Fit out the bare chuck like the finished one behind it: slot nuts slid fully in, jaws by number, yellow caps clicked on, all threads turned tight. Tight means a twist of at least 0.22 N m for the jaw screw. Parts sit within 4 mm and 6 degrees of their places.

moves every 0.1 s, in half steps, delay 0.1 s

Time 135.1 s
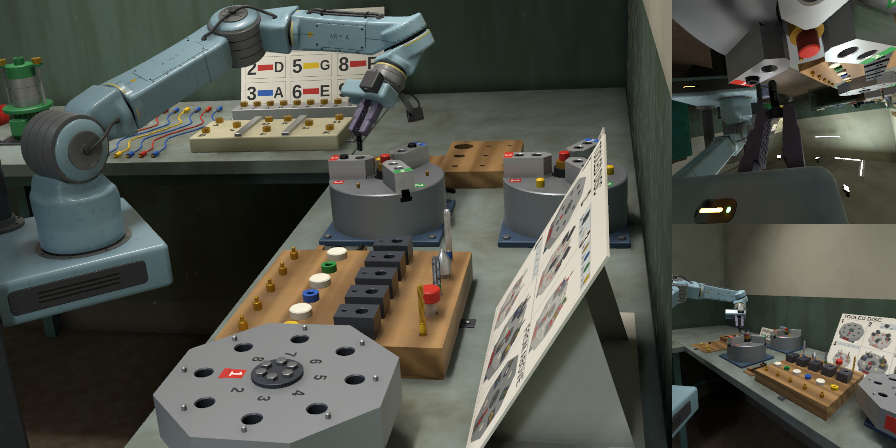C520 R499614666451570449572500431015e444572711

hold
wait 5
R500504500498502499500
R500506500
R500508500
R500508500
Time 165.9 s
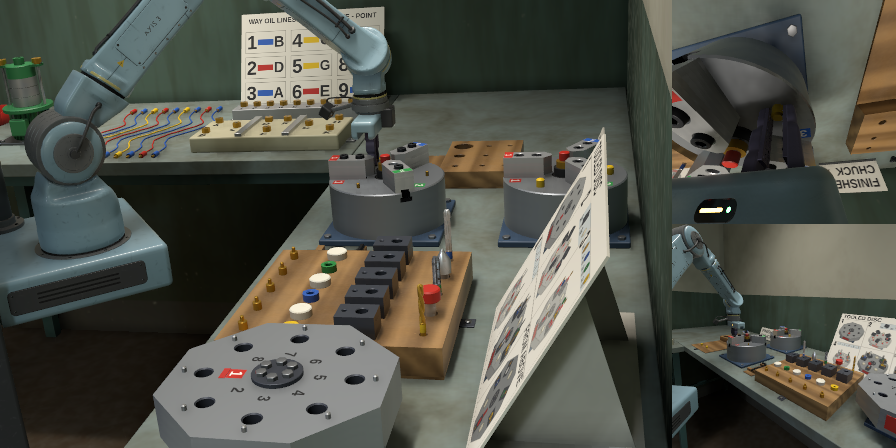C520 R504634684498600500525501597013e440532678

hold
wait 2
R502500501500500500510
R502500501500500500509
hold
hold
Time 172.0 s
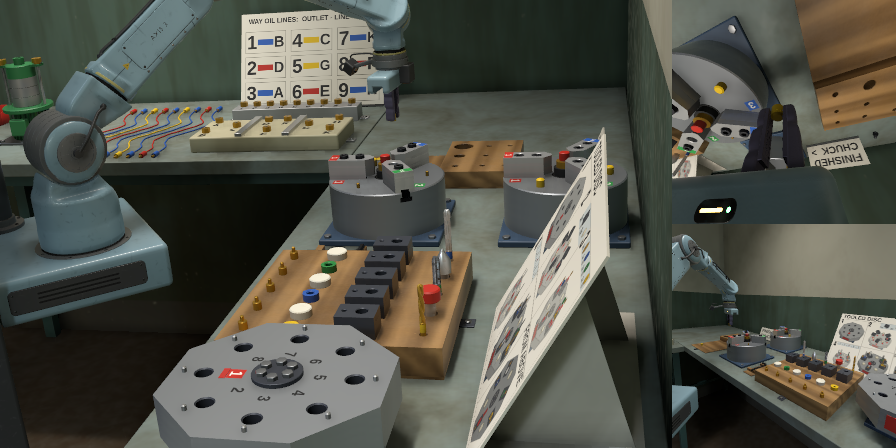C520 R518617697499600499541501591013e443538682

R536504384500510500500
R537514382500510500500
R533524389500510500500
R528536404
R521546430500504500500
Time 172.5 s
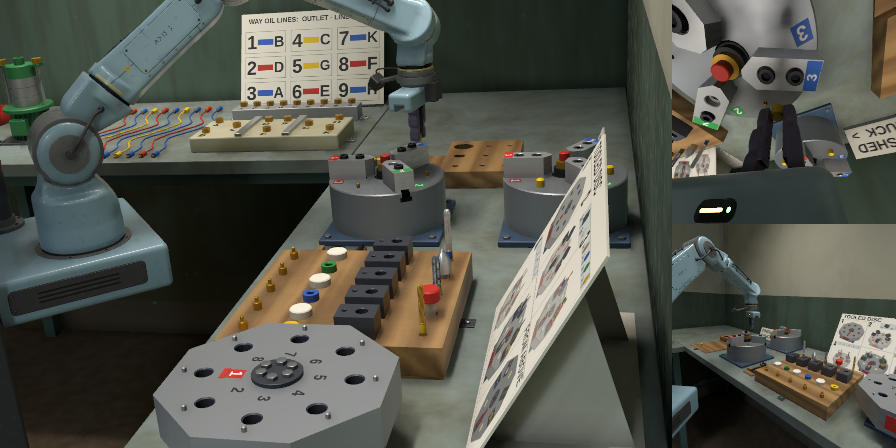C520 R526621669499600499548501587013e449539671

R512544463
R504532487
R501518498
hold
hold
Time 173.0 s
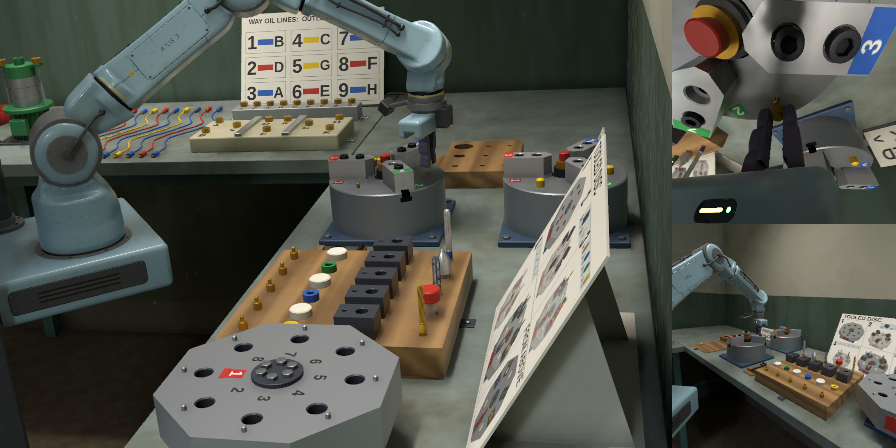C520 R528630661499600499550501587013e454544666

hold
R500500500
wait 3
R498504499501500498500
R496508498
R496508498501500498500
R498510499
R500510500
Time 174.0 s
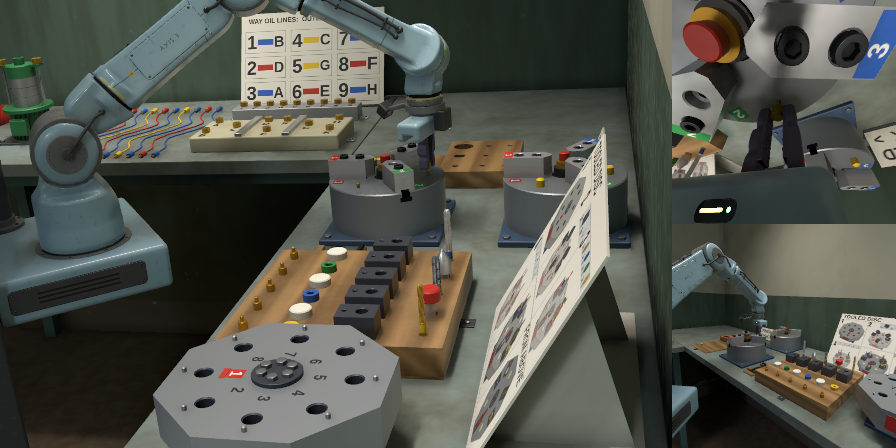C520 R528631661500600500550500587013e454544666

R500512500
R500512500
R501516498
R501512498
R501512498
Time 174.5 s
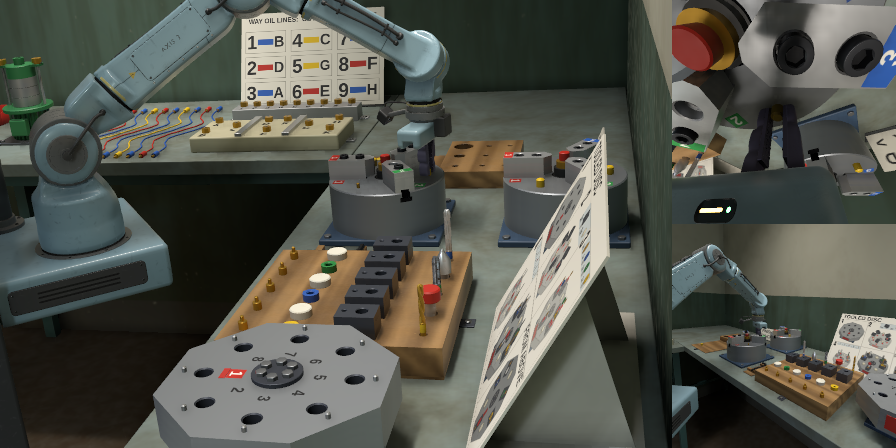C520 R528634661500600500550500587013e455545666

R500516500
hold
hold
R502502501
hold
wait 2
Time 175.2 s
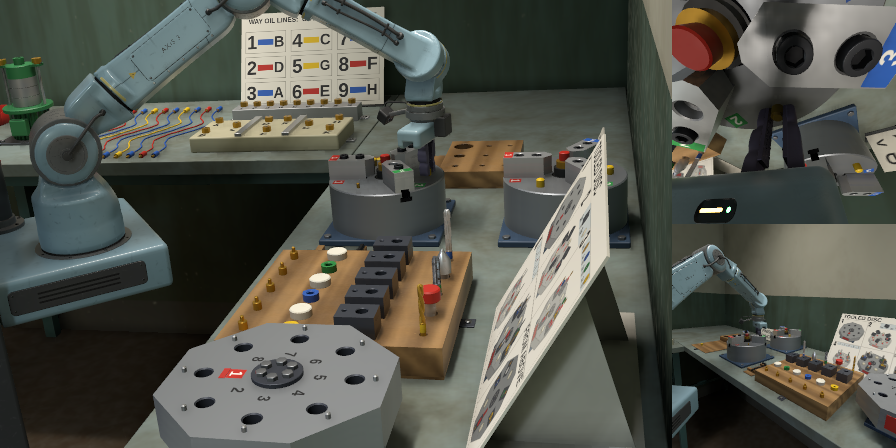C520 R528634661500600500550500587013e455545666

R500500500
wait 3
R500500500500500500510
R500500500500500500509
hold
hold
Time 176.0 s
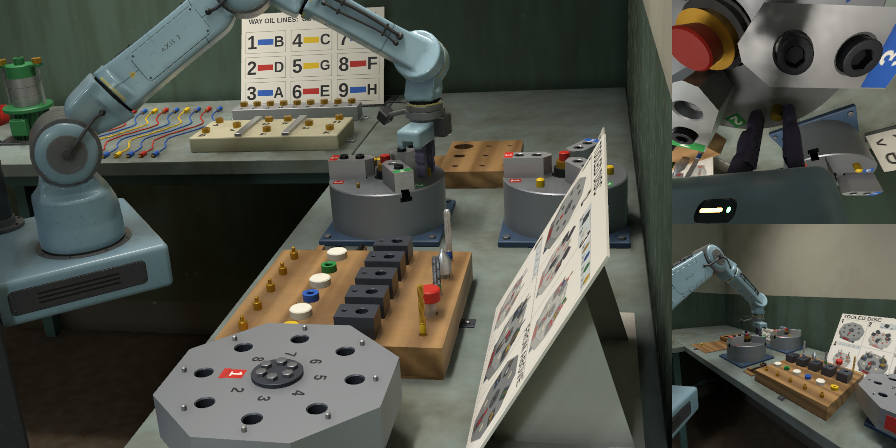C520 R528634661500600500550500587022e455545666

hold
hold
R502504501
hold
R502492501
R500478500
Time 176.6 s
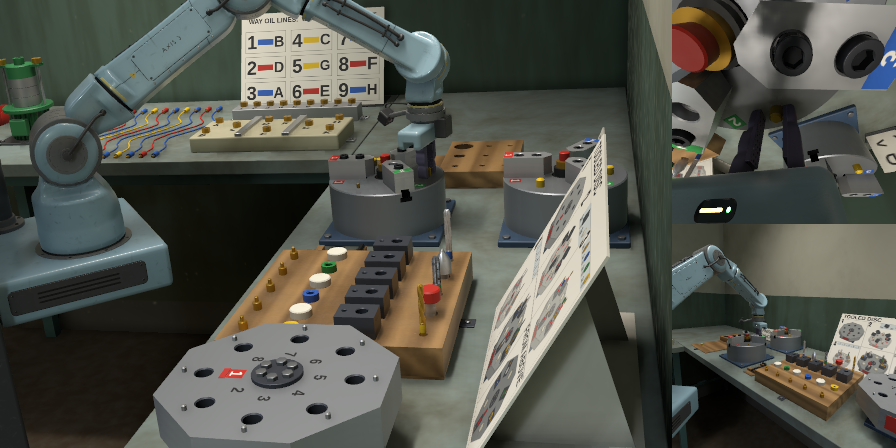C520 R528633661500600500550500587022e455545666

R499480502
R500492500500500500478
R497500496
R496502491
R496502491
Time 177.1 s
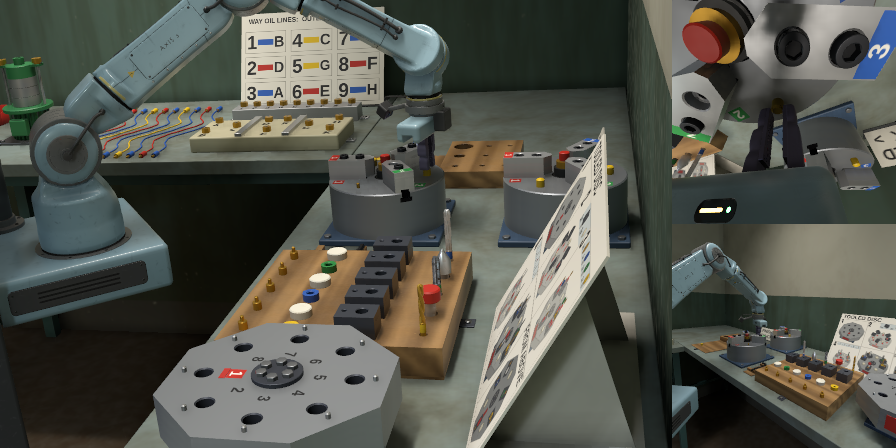C520 R527631660500600500550500587005e454543665

R497504496
R497504496
hold
hold
R500510500
